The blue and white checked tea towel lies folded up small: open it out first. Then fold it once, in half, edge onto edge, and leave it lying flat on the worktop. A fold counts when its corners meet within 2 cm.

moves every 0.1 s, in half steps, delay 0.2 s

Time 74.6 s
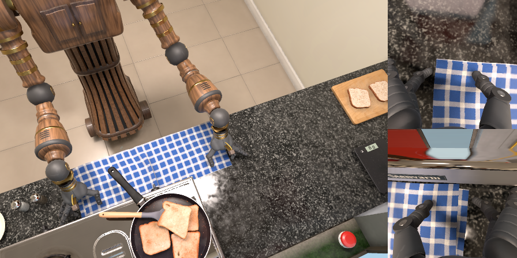C568 R414809288526586457412502452079t500451645i523603629m500548647r477603629e367768392 L552808339517587453407498463080t500550645i523397629m500452647r477398629e500762441

R509500504 L493498498
R502500501m500501500
hold
hold
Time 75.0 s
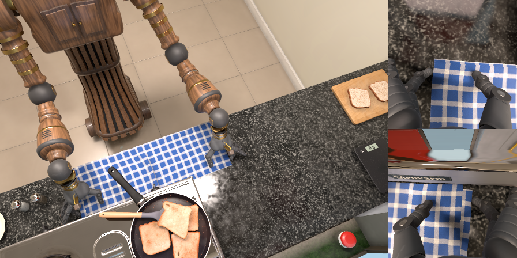C568 R416809288526586457412503452079t500451645i523603629m500548647r477603629e368768392 L551808338516587453407497463080t500550645i523397629m500452647r477398629e499762441

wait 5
R511498503 L493498498
R521498509 L486498495
R523500511 L484500494
R523500511 L484500494
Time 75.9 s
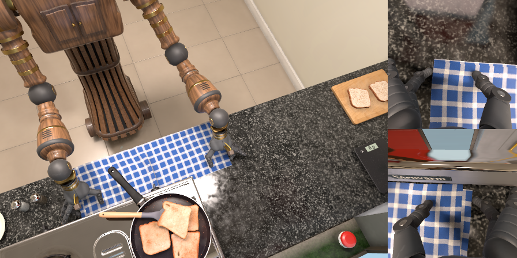C568 R417809289526586457412503452079t500451645i523603629m500548647r477603629e369768392 L551808338516587453407497463080t500550645i523397629m500452647r477398629e499762441

R523500509 L484500494
R523498509 L484500494
R523498511 L484500494
R523500511 L482500494
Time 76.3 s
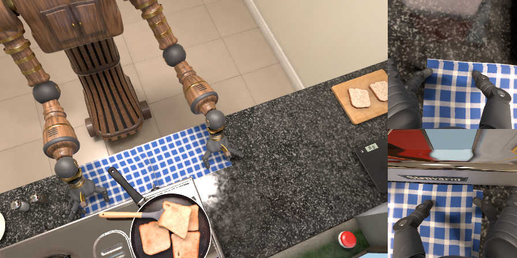C568 R423809291526586457412502452079t500451645i523603629m500548647r477603629e374767394 L547808336516587453407497463080t500550645i523397629m500452647r477398629e496763440

R523500511 L483498496
R523498509 L484498496
R514498505m500499500
hold
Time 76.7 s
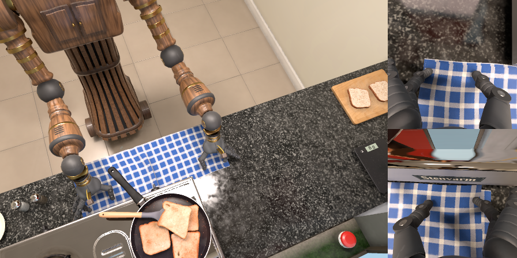C568 R427809293526586457412502452080t500451645i523603629m500549647r477603629e377767396 L544808335516587453407497463080t500550645i523397629m500452647r477398629e495763439

hold
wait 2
R500494500 L500494500
R496490499 L505488503
R471490491 L535490516
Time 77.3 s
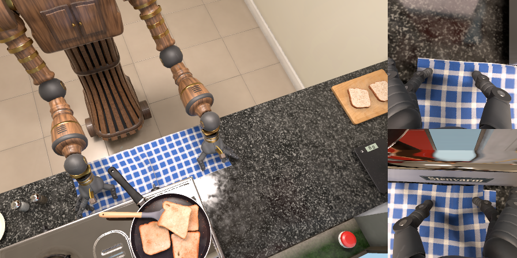C568 R429809293526586457412503452079t500451645i523603629m500548647r477603629e378767396 L543808335516587453407497463080t500550645i523397629m500452647r477398629e494764439

R450496481 L562498526
R464504486 L546504520
R488508495 L514508507
R502508501 L496506499
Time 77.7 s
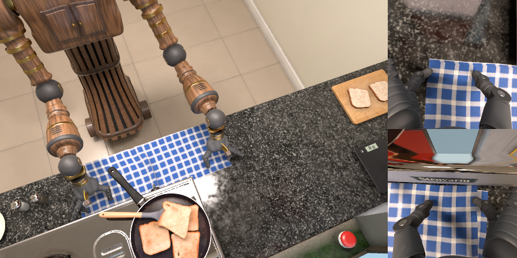C568 R422807291526586457412502452079t500451645i523603629m500548647r477603629e373767394 L551807339516587453407497463080t500550645i523397629m500452647r477398629e500761441

R507504504 L491502498
L493500498
hold
hold
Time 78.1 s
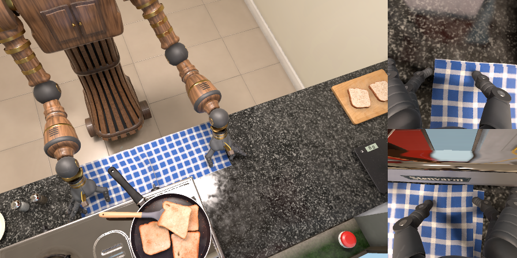C568 R423809291526586457413503452079t500451645i523603629m500548647r477603629e373768394 L551808338516587453407497463080t500550645i523397629m500452647r477398629e499762441

R500500500
hold
R507498502 L493498498
R514498505 L484498496
R516500506 L482500494
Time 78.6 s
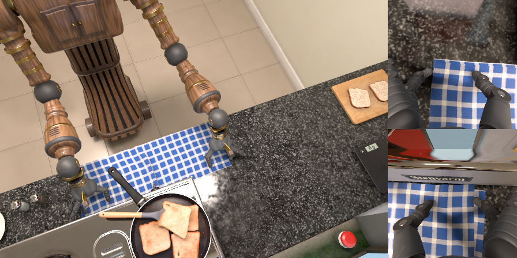C568 R423809291526586457412502452079t500451645i523603629m500548647r477603629e373768394 L550808338516587453407497463080t500550645i523397629m500452647r477398629e499762441

R514500507 L484500494
L489500497
hold
hold
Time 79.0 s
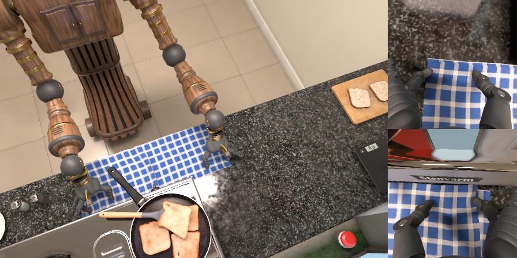C568 R426809292526586457412503452079t500451645i523603629m500548647r477603629e376767395 L547808337516587453407497463080t500550645i523397629m500452647r477398629e497763440

hold
R505498503 L493500498
R512498505 L488500495
R514498507 L484498496
R514500505 L484498496
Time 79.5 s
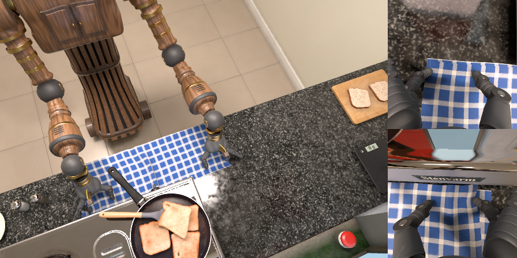C568 R427809293526586457412502452079t500451645i523603629m500548647r477603629e376767395 L546808336516587453407497463080t500550645i523397629m500452647r477398629e496763440

R514500505 L484500496
R514498505 L486500495
R507498504 L491500496
hold
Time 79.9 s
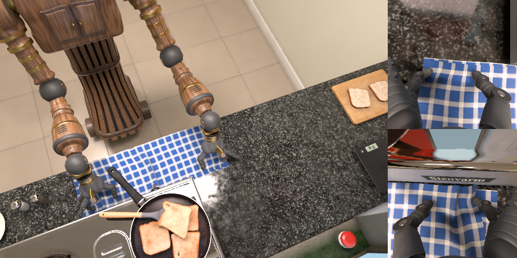C568 R430809294526586457412502452079t500451645i523603629m500548647r477603629e378767396 L542808335516587453407497463080t500550645i523397629m500452647r477398629e494764439

hold
hold
R502498500t500504500m500495500 Lt500496500m500504500
R502496500 L502498501
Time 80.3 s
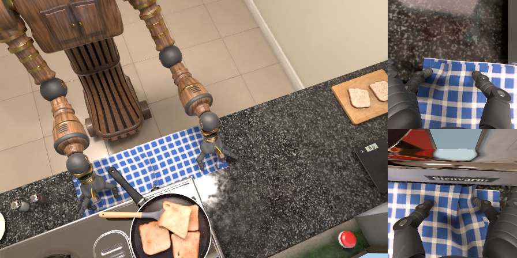C568 R431809294526586457412502452079t500451645i523603629m500548647r477603629e379767397 L542808335516587453407497463080t500550645i523397629m500452647r477398629e493764439

R502496501m500495500 Lm500504500
R502496501t500503500m500495500 Lm500505500
R502498501m500495500 L500500502t500498500m500505500
R502498500t500502500m500495500 L502500501m500505500
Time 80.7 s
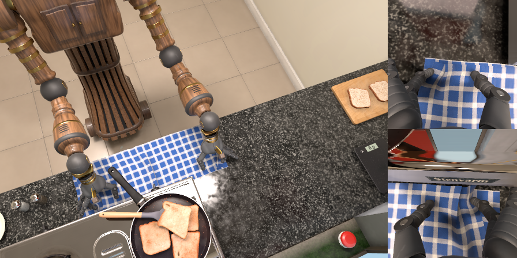C568 R431808294526586457412502452071t500454645i523603629m500543647r477603629e379766397 L542808335516587453407497463073t500546645i523397629m500456647r477398629e494764439

R502500501t500504500m500495500 Lt500498500m500505500
R504500501t500505500m500495500 Lt500497500m500505500
Rt500505500m500495500 L500500502t500496500m500505500
R502498500t500505500m500495500 L502498501m500505500
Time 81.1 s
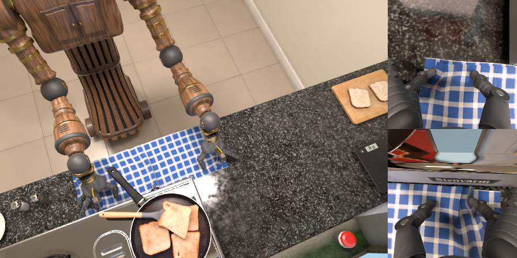C568 R432808294526586457412503452062t500457645i523603629m500537647r477603629e380766397 L542808335516587453407497463066t500545645i523397629m500461647r477398629e494764439

Rt500505500m500495500 L502498501t500496500m500505500
R502500501t500505500m500495500 Lt500496500m500505500
R502500501t500505500m500495500 L500500502t500496500m500505500
R502500501t500505500m500495500 L502500501t500495500m500506500
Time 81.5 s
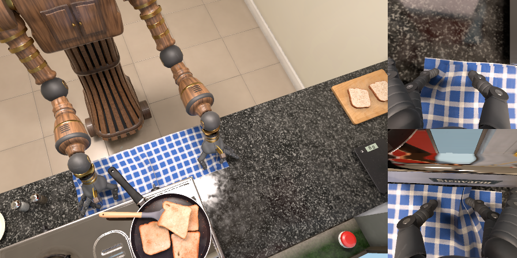C568 R432808294526586457412502452053t500462645i523603629m500533647r477603629e380766396 L543808335516587453407497463058t500541645i523397629m500466647r477398629e494764439

R502498501t500505500m500495500 Lt500495500m500506500
R504498501t500505500m500495500 Lt500495500m500506500
Rt500505500m500495500 L500500502t500495500m500506500
R502500501t500505500m500495500 L502500501t500494500m500506500
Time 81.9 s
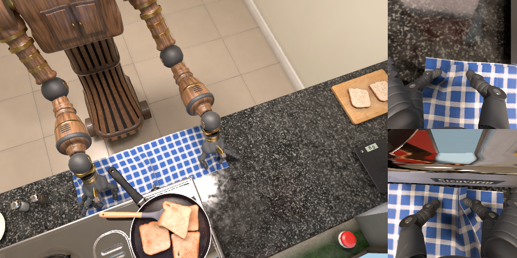C568 R433808294526586457412503452043t500467645i523603629m500527647r477603629e381766396 L543808335516587453407497463047t500537645i523397629m500472647r477398629e494764439

R502500501t500505500m500495500 Lt500494500m500506500
Rt500505500m500495500 L502498501t500494500m500506500
R500500498t500505500m500494500 L502500501t500494500m500506500
R495500497t500505500m500494500 L505500503t500494499m500506499
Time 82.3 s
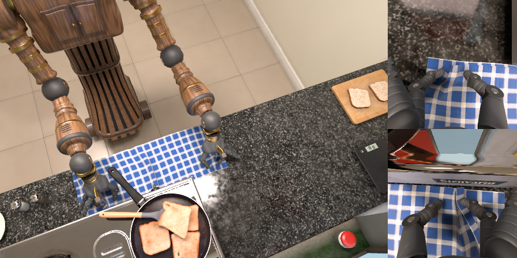C568 R434808294526586457412502452032t500472645i523603629m500522647r477603629e381766396 L544808336516587453407497463035t500531646i523397629m500478647r477398629e495763439

R493500498t500505500m500494500 L507498502t500494499m500506499
R493500498t500505500m500494500 L505500503t500494500m500506500
R493498498t500505500m500494500 L505500503t500495500m500505500
R495498497t500505500m500494500 L507500504t500495500m500505500
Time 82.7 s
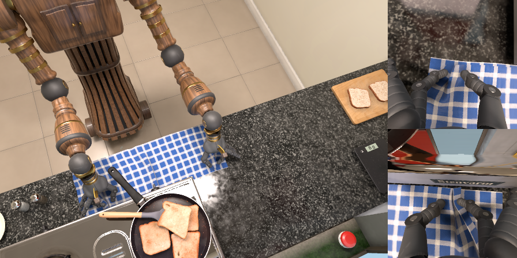C568 R433808294526586457412503452021t500477645i523603629m500516647r477603629e381766396 L545808336516587453407497463023t500525645i523397629m500485646r477398629e495763440

R495500497t500505500 L507498502t500495500
R495500497t500505500 L505498503t500495500
R496498499t500505500 L502498501t500495500
R498496500t500505500 L502496501t500494500
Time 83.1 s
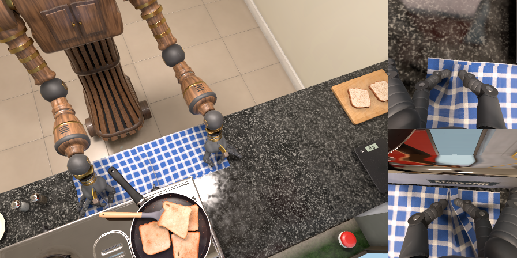C568 R432808293526586457412502452010t500482645i523603629m500510647r477603629e380766395 L546808337516587453407497463014t500520645i523397629m500489647r477398629e496763440

R498494500t500502499i500499501m500495498r500499501 L500494500t500494500
R498492500t500507497i500495504m500486494r500495504 L500494500t500494500
R498490500t500510495i500494505m500481491r500494505 L500492502t500494497i500502502m500510496r500501501
R498488500t500507497i500494505m500488495r500494505 L503486503t500489495i500506505m500519492r500506505
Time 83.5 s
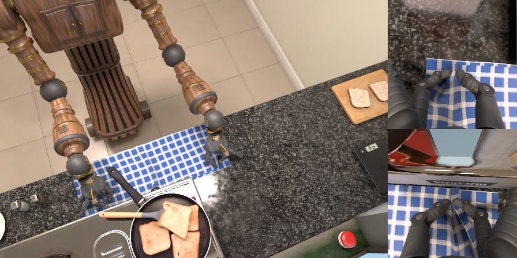C568 R431807293526586457412503452001t500487644i523602630m500506646r477602630e379766395 L546807337516587453407497463007t500514645i523397629m500490647r477398629e497763440

R495478503t500504498i500494505m500492497r500494505 L501476506t500488494m500519491
R491466506t500503499i500494505m500494498r500494505 L502466510t500491496i500506505m500513494r500506505
R486454512t500502500i500493505m500496499r500493505 L502456518t500493497i500506505m500511495r500506505
R483450516m500497499 L501450522t500494498i500506505m500509497r500506505
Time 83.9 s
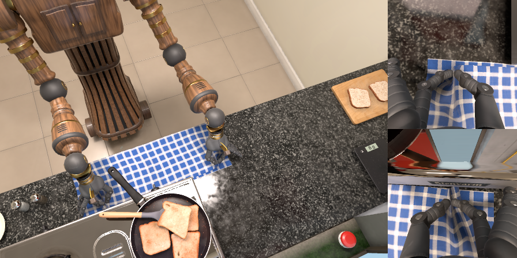C568 R430803294526586457412503452000t500487644i523595636m500505645r477595636e379766396 L547802338516587453407497463000t500512644i523403633m500495645r477403634e498763441

R489468513i500498501r500499501 L500466516t500495498i500507505m500508497r500507505
R497488503i500499500r500499500 Li500507504m500507497r500506504
Rm500497499r500501499 Lt500496498i500504502m500505498r500502502
Rt500502499i500502499m500498499r500503498 L501500498t500497499i500503501m500504499r500501501
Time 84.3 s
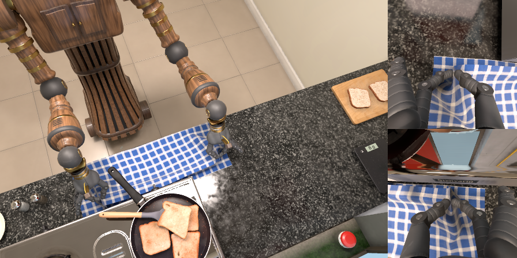C568 R428796296526586457412503452000t500487645i523590639m500505646r477591638e379767397 L547796341516586452407497463000t500513645i523409638m500495645r477409639e500763444

R500500500t500501500i500504497r500504497 Li500502501m500503499r500499499
Ri500505497m500499500r500504497 Lt500497499i500499500m500502499r500496497
Ri500505496r500505496 Lt500498499i500497498r500494495
R499496502i500505497r500507494 Li500495497m500501500r500491494
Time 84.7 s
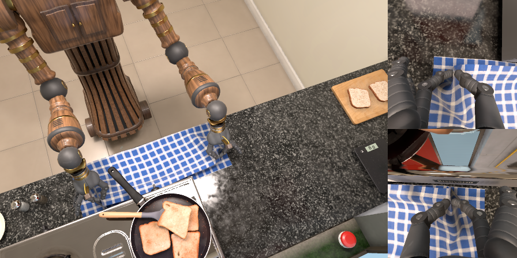C568 R428796296526586457412503452001t500487645i523592637m500505646r477594636e379767397 L547796341516587453407497463001t500513645i523413640m500495646r477411640e500763444

Ri500504497 Li500494496r500492494
Rr500505495 Li500494496m500501500r500492494
Ri500502498 Lt500499500i500495497
Rm500499500 Li500497497m500501500
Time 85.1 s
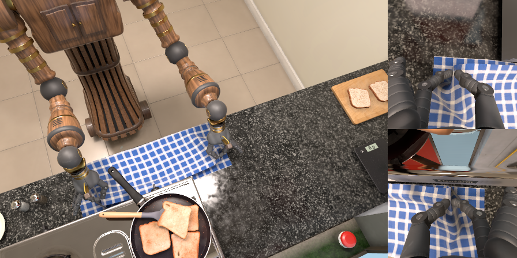C568 R428795296526586457412503452001t500487645i523598633m500505646r477596635e379767397 L547796341516587453407497463001t500513644i523407637m500494646r477405636e500763444

Li500497498r500497498
Rr500505495 Li500498498m500500499
R500500500i500501499 Li500497498m500501500r500498498
Li500497498
hold
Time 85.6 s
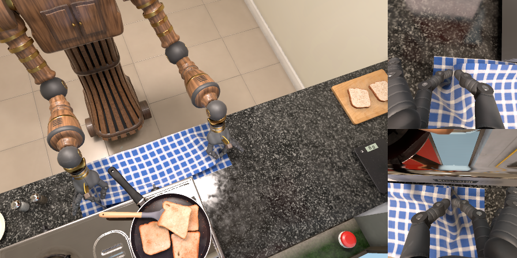C568 R428796296526586457412503452001t500487645i523600631m500505647r477596635e379767397 L547796341516587453407497463001t500513645i523402633m500494646r477402633e500763444

Lr500497497
Li500497497
R489496515499498496500 L495498520498496499500
R465492544496492484500 L482494560490490494500r500496496
R448486573493490479500 L470488594484486492500
